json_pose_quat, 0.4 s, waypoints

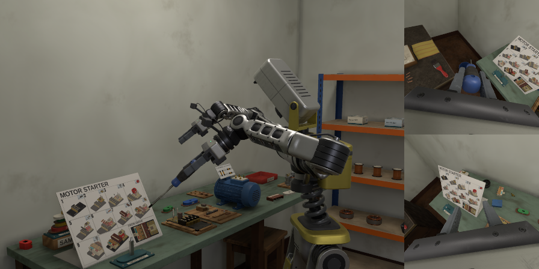R 484 -291 424, 78 0 -62, 0 -100 0, 50. L 481 291 425, 79 0 -61, 0 -100 0, 32. Base. Camera 533 1568 717, -7 -99 -14, -100 7 0
{"right": {"position": [0.484, -0.291, 0.424], "rotation": [0.001, -0.900, 0.002, -0.435], "gripper": 0.050}, "left": {"position": [0.481, 0.291, 0.425], "rotation": [0.000, -0.898, -0.001, -0.441], "gripper": 0.032}, "base": [0.000, 0.000, 0.000]}

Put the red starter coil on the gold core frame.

{"right": {"position": [0.484, -0.290, 0.424]}, "left": {"position": [0.482, 0.291, 0.425], "gripper": 0.023}, "base": [0.114, 0.008, 0.137]}
